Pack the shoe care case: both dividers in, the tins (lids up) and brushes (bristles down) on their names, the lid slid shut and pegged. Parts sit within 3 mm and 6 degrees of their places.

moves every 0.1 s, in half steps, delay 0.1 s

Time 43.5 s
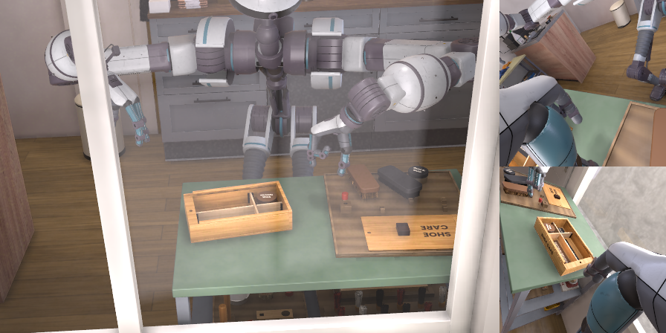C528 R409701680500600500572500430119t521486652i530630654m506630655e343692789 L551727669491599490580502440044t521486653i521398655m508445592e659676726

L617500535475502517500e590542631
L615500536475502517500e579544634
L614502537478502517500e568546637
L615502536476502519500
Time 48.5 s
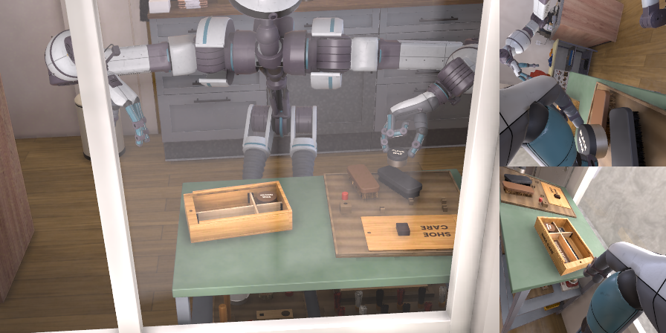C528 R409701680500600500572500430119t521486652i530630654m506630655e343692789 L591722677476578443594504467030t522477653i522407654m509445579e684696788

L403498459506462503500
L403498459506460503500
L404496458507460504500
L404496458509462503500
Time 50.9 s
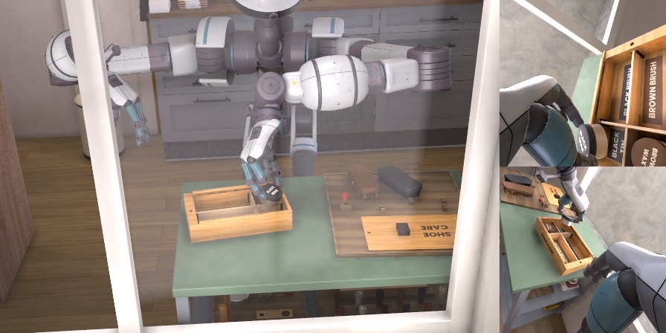C528 R409701680500600500572500430119t521486652i530630654m506630655e343693789 L505726638533592478558499581030t522477653i522407654m509445579e616669693

L500520500
L500534500497500497500
L500542500
L500548500e494516494
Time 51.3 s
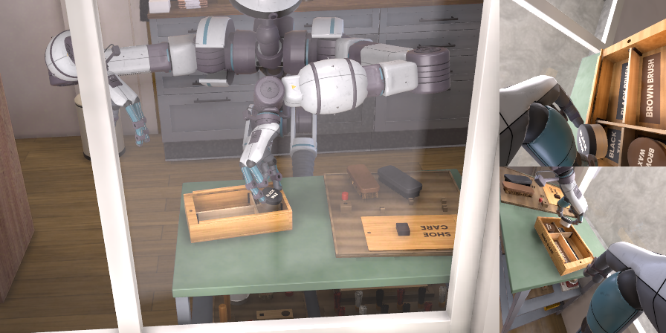C528 R409701680500600500572500430119t521486652i530630654m506630655e343693789 L505731638535591477558499581030t522477653i522407654m509445579e615672692

L500544500
L499530501
L499520501
L499510501
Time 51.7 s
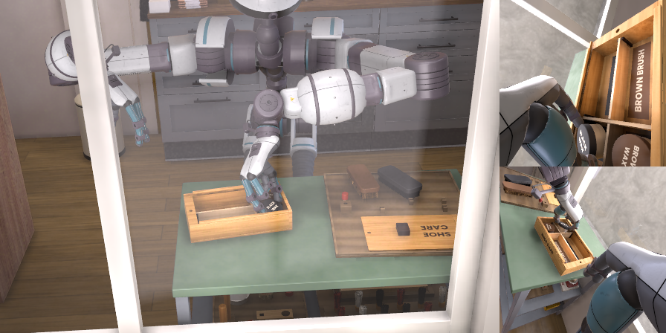C528 R409701680500600500572500430119t521486652i530630654m506630655e343693789 L505739639535591476558499581030t522477653i522407654m509445579e615675692

L500504500
hold
hold
hold
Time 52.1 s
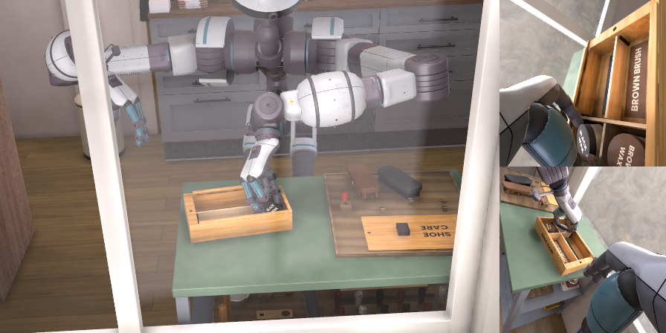C528 R409701680500600500572500430119t521486652i530630654m506630655e343693789 L505740639535591476558499581030t522477653i522407654m509445579e615675691

Lt501491499i501509499
Lt501500500i500501500
Lt500501500i500499500
hold
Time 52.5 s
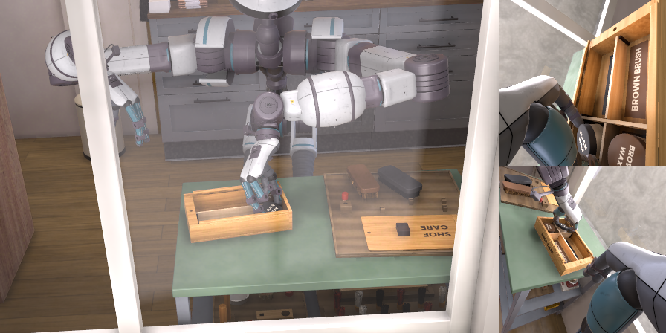C528 R409701680500600500572500430119t521486652i530630654m506630655e343693789 L505740638535591476558499581032t522478653i521406654m509445579e615675691

Lt499501500i500499500
Lt500501500
L500494500t500502500m500500501
L499484501m500501507
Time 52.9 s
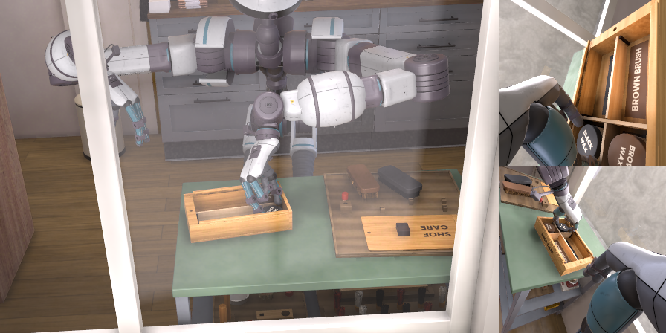C528 R409701680500600500572500430119t521486652i530630654m506630655e343693789 L505740639535591476558499581033t522479653i521405654m509445579e615675692

L499468501m500500507
L499450501m500500506
L499444501m500500505e497466506
L499454501m500500505
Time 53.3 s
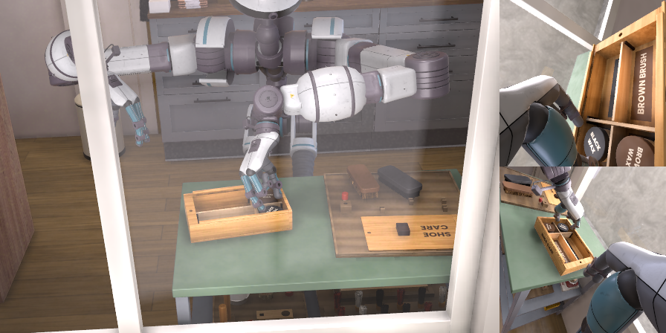C528 R409701680500600500572500430119t521486652i530630654m506630655e343692789 L504732639534591476558499581034t522480653i521405654m508446587e615671692

L499474501m500500505
L500492500i500499500
hold
Lm500500501
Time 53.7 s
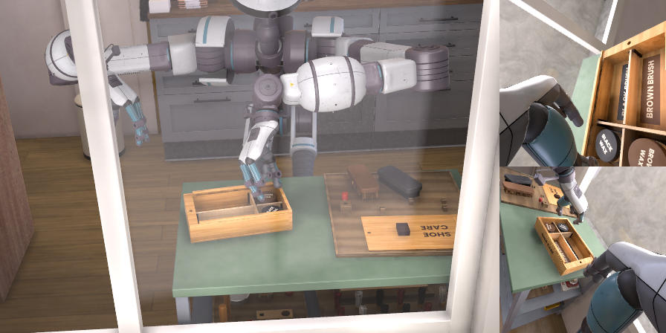C528 R409701681500600500572500430119t521486652i530630654m506630655e343692789 L504728639535591476558499581035t522480653i521404654m508446592e615669693

L500500500
Lt500501500i500498500m500500501
Lt499508502i501490502m499499514
Lt499520502i504482502m498485539
Lt500527499i506474499m497449556
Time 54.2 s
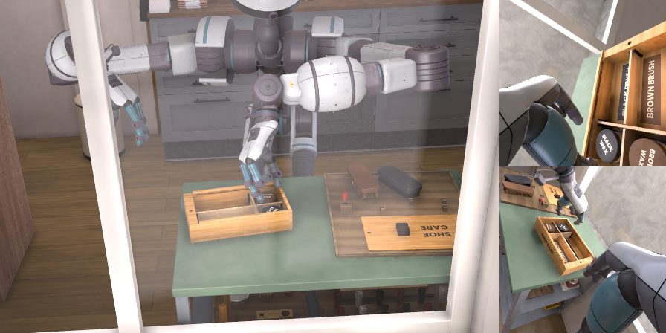C528 R409701680500600500572500430119t521486652i530630654m506630655e343692789 L504728639535591476558499581050t521489655i523393656m508444611e615669693

Lt501524497i506479498m498435545
Li505486498m499448520
Lm500472502
Lm500485499
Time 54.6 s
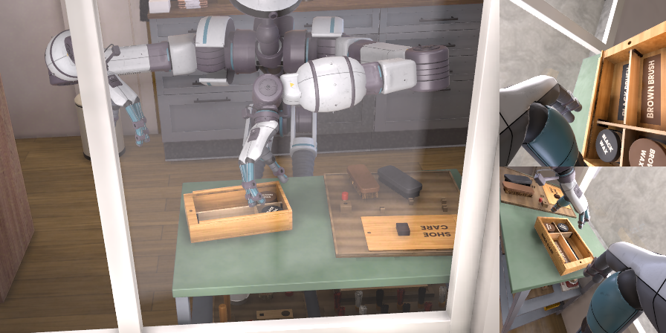C528 R409701680500600500572500430119t521486652i530630654m506630655e343692789 L504728639535591476558499581118t522513652i530371654m505379655e615669693

Lt500501500
hold
hold
L511500503501502499500t500497501i500502500m500504500
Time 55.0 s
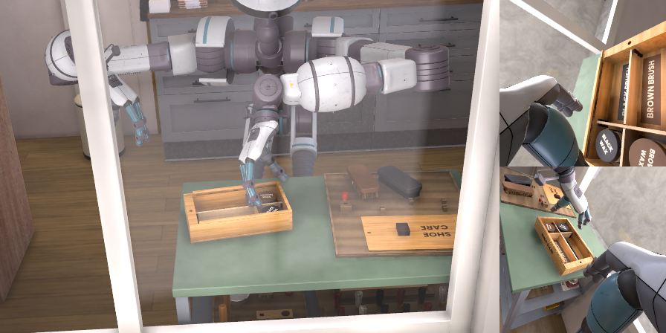C528 R409701680500600500572500430119t521486652i530630654m506630655e343692789 L504728639535591476558499581119t522514652i530372654m505370654e615669693

L527498507503504500500t500494501i500506500m500507500
L554498513504506504500t500491501i500508500m500510500
L578496520507508507500t499490500i500508499m500510500
L598498525510512510500t499490500i500508499m500511500e610516567
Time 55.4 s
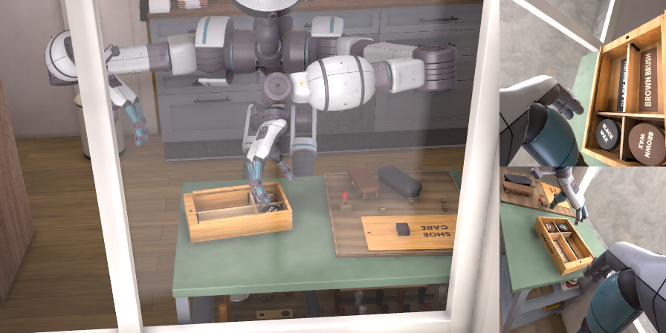C528 R408701680500600500572500430119t521486652i530630654m506630655e343692789 L511727641533592477561498579106t522506653i530381655m505379654e621670695

L608496526510514510500t499490500i500509500m500511500e615516580
L612496528510514510500t500489500i500510500m500511500e616524590
L611496529513514510500t500489500i500506500m500505500e609528594
L611498529513514510500t500495500i500505500m500505500e598528597
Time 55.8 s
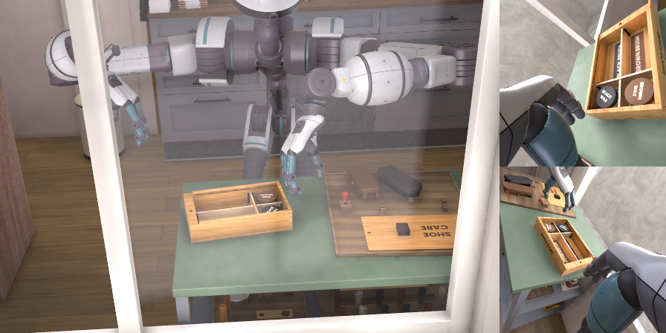C528 R409701680500600500572500430119t521486652i530630654m506630655e343693789 L532727646524595481568497573080t521493653i530393655m505392654e644674711

L612498528511514508500t500496500i500503500m500504500e588528599
L612498528511514508500t500497500i500504500m500502500e584530603
L609496528513514510500t500499500i500501500m500501500e571526602
L611496529513514510500t500497500i500502500m500501500e563526599
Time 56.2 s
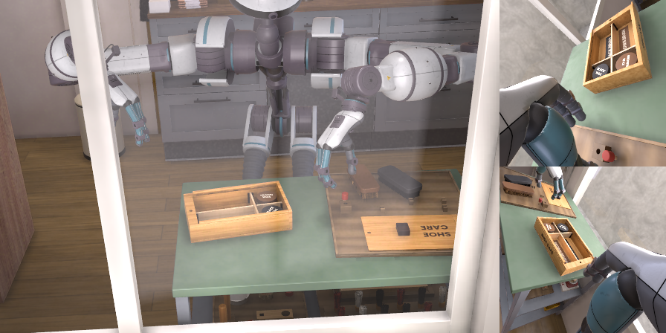C528 R409701680500600500572500430119t521486652i530630654m506630655e343692789 L557726653515598487577497564070t521487653i530397655m505396654e666681736

L612498528513514510500t501500500i500499500e554528597
L612496525511514508500t501500500
L612500528511514508500t500501500i500499500
L609498528511514508500
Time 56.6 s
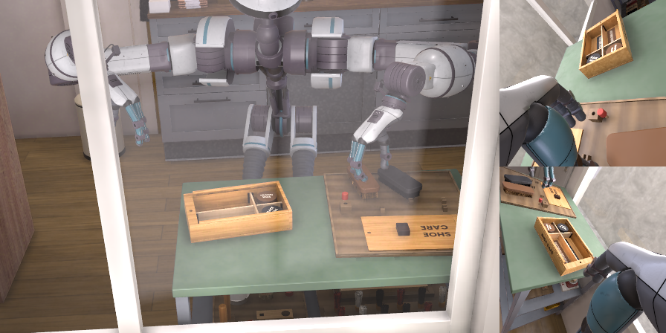C528 R409701680500600500572500430119t521486652i530630654m506630655e343692789 L577726658509599492582498557070t522487653i530397655m506397654e675685751

L608500526513514510500
L598508522511512508500
L581518520510510507500
L550526512
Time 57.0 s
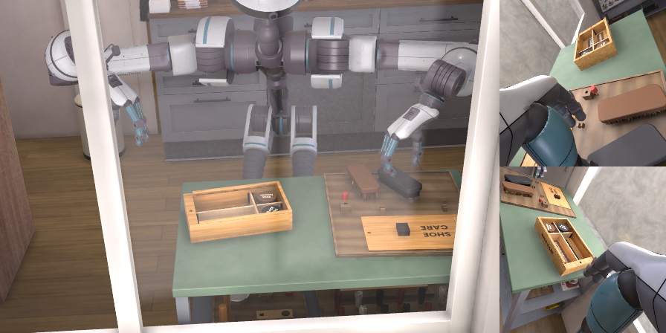C528 R409701680500600500572500430119t521486652i530630654m506630655e343692789 L599727664501600499588500548070t522487653i530397655m506397654e681690769

L521528504504504499500
L503518500
L499508499501500499500
hold
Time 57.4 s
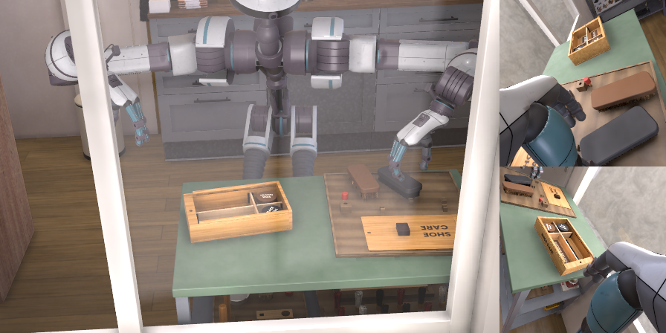C528 R409701680500600500572500430119t521486652i530630654m506630655e343692789 L602731665501600500589499547070t522487653i530397655m506397654e681691770

hold
L500510500
L499522501
L499538501499500501500
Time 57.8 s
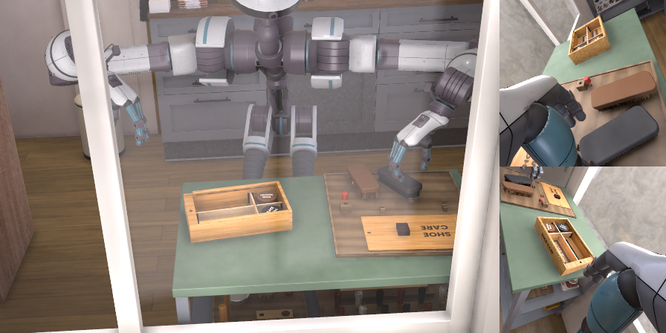C528 R409701680500600500572500430119t521486652i530630654m506630655e343692789 L602732665501600501588499547070t522487653i530397655m506397654e681691770

L500544500
L500540500
L500528500
L500514500
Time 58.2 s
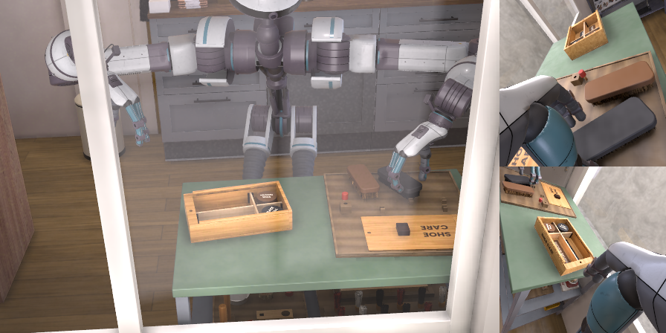C528 R409701680500600500572500430119t521486652i530630654m506630655e343692789 L602740665500600500588500547070t522487653i530397655m506397654e682692772

hold
hold
Lt500496500i500504500m500503500
Lt500493500i500507500m500507500
Lt500490500i500510500m500510500
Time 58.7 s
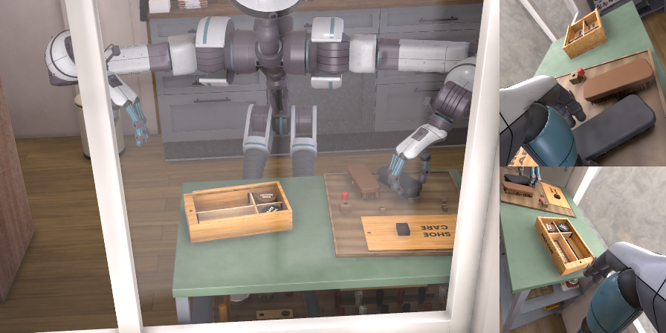C528 R409701680500600500572500430119t521486652i530630654m506630655e343692789 L602741665500600500588500547066t522485653i530399655m506398654e682692772

Lt500489500i500510500m500511500
Lt499500500i500502500m500502500
Lt500493499i500504499m500501499
Lt501482497i500510498m500503498
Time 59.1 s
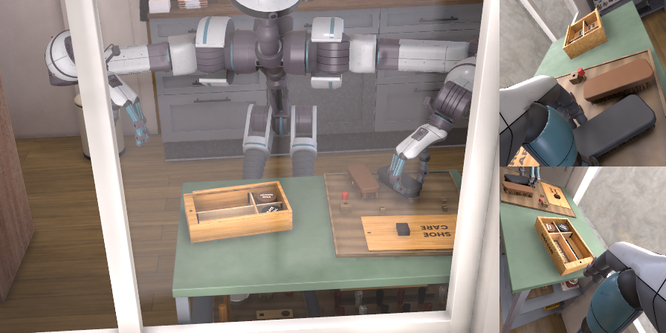C528 R409701680500600500572500430119t521486652i530630654m506630655e343692789 L602741665500600500588500547054t521480653i530406655m505405654e682692772

Lt502475495i500515497m501507498
hold
Lt502475495i500518497m500510498
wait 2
Lt502474495
L500494500
L500480500
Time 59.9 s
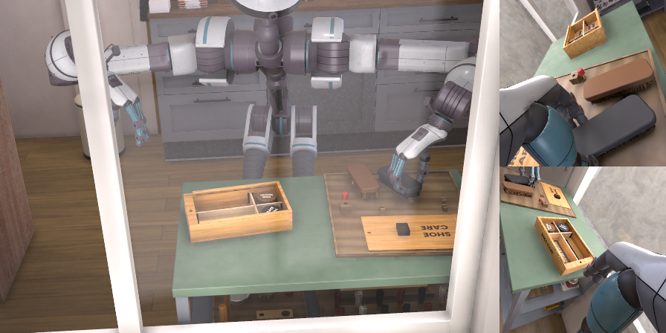C528 R409701680500600500572500430119t521486652i530630654m506630655e343692789 L602741665500600500588500547051t521478653i530407654m505406654e682692772

L496456499500498500500
L490426499500496500500
L470414493500490500500
L437420484499482499500
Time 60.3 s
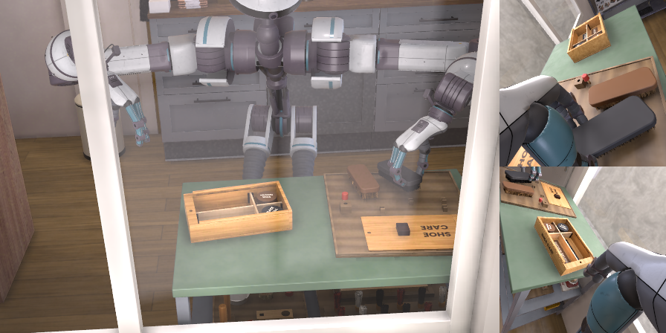C528 R409701680500600500572500430119t521486652i530630654m506630655e343692789 L601733665500600500588500548051t521478653i530407655m505406654e681691771

Re499500499 L409444476497472497500e482478441
L391470470496468496500e476474430
L383486468494464494500e470470419
L378494468493464496500e462468410
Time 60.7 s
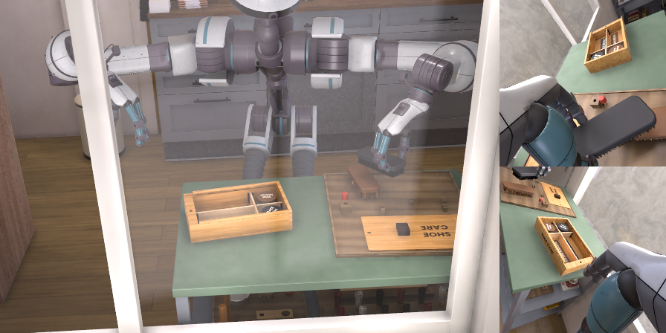C528 R409701680500600500572500430119t521486652i530630654m506630655e343693789 L585721660502600498578499562051t521478653i530407655m505406654e678687760

L382494470494464497500
L382494470494464497500
L381494468494464497500
L381496468493464496500e422462388
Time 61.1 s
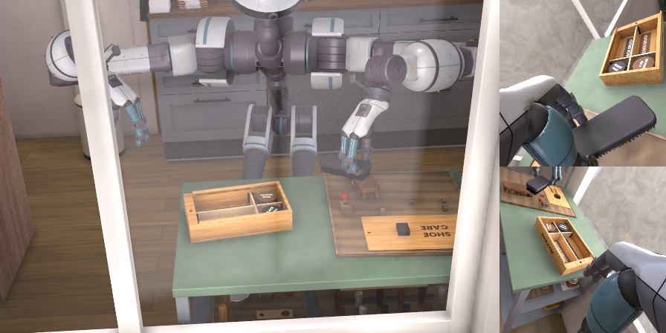C528 R409701680500600500572500430119t521486652i530630654m506630655e343693788 L558719653507600496557499582051t521478653i530407655m505406654e665679734

L381494468493464496500e405454386
L379494470493464496500e396456389
L379494470493464496500e381456390
L381496468494464494500e372462396
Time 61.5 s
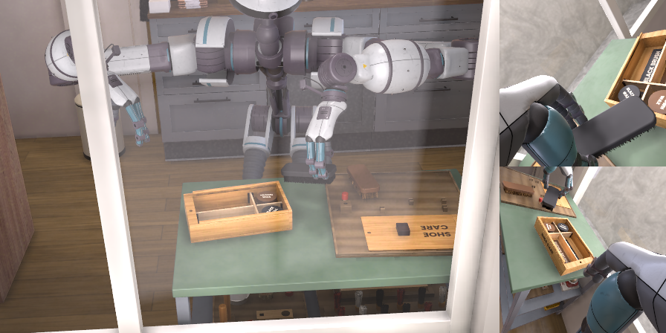C528 R409701680500600500572500430119t521486652i530630654m506630655e343693788 L534718647511599494534502594051t521478653i530407655m505406654e644670712

L382494467494464494500e360462404
L381496468494464494500e356468414
L381494468493464496500e347466425
L381496468493464496500e340472435
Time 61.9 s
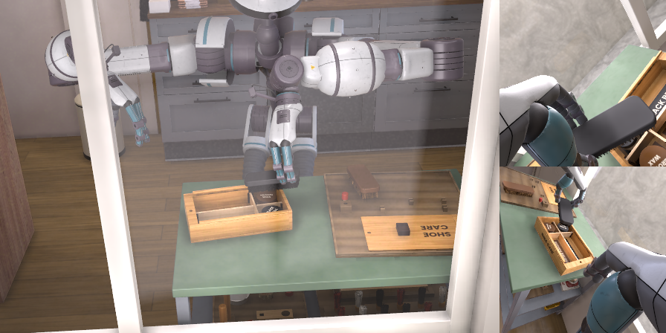C528 R409701680500600500572500430119t521486652i530630654m506630655e343693788 L511716640516599494509504599051t521478653i530407655m505406654e615663694

L388500470494466494500e346476449
L398510474496468496500e358490460
L425520480496476499500e395502474
L462528488496488499500
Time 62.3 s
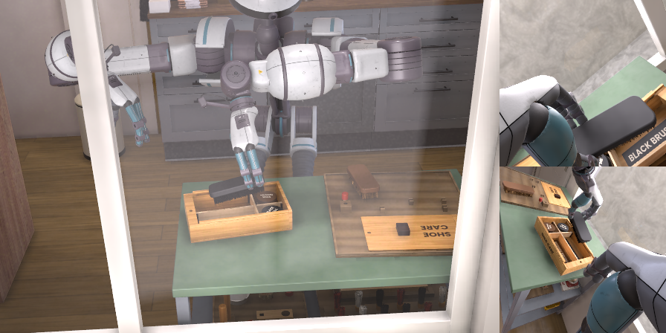C528 R408701680500600500572500430119t521486652i530630654m506630655e343693788 L489717635520598495486508599051t521478653i530407655m505406654e587660686

L491524495
L503512500
hold
hold
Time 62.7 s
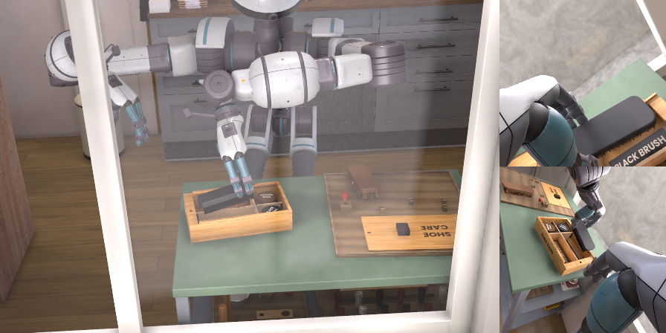C528 R409701680500600500572500430119t521486652i530630654m506630655e343693788 L486721634521598494483509598051t521478653i530407655m505406654e584662685

Lt503474495
hold
L500502500
L497508500500500497500
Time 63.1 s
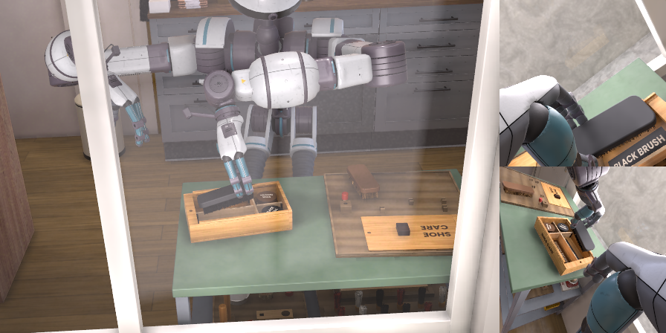C528 R409701680500600500572500430119t521486652i530630654m506630655e343693788 L486721634521598494483509598051t522478653i530407655m505406654e584662685

L494518500500502494500
L493534502500502494500
L496544501501500496500
L499546501e491516495
